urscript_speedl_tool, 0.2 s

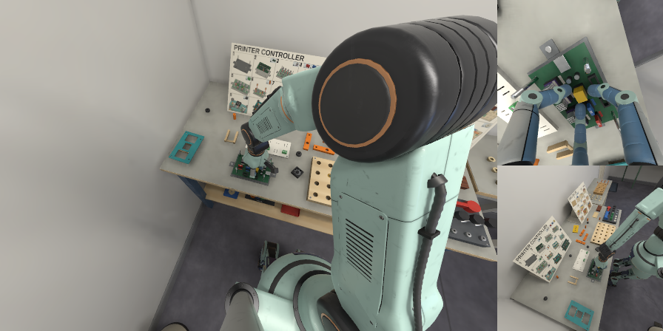R 28 633 308, 1 100 1, -96 2 -26, 29, tips 0 -23 146, 19 11 146, -19 12 146. Base. Camera 669, 0 89 45, 100 0 0

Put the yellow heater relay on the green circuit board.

speedl(in_tool([0.000, 0.000, 0.000, 0.00, 0.00, 0.00]), a=5)
rq_move(197)
set_thumb([0.000, 0.000, 0.000])
set_index([0.006, 0.004, 0.006])
set_middle([-0.006, -0.002, 0.004])
set_base([0.000, 0.000, 0.00])
